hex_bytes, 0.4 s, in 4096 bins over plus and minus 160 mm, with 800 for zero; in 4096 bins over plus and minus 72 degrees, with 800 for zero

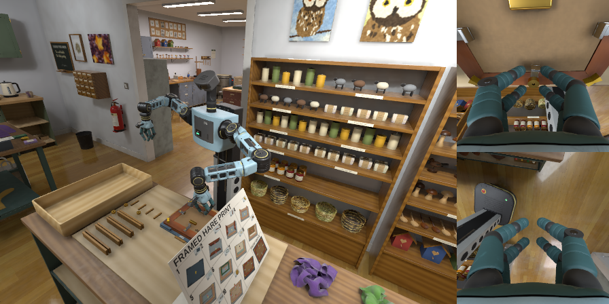R -546 574 1414, 0 100 0, -91 0 41, 12, tips 18 -14 131, 19 14 131, -19 14 131, -19 -14 131. L -91 725 859, 12 98 17, -83 1 56, 22, tips 19 19 131, 19 -19 131, -19 -19 131, -19 19 131. Base. Camera 787, 2 42 91, 100 -4 0

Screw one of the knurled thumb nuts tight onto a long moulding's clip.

800800800800800800E578008008008008008008008008008008008007C07F376E7F07FD7B7CEE800800800800800800800800800800800800800800800
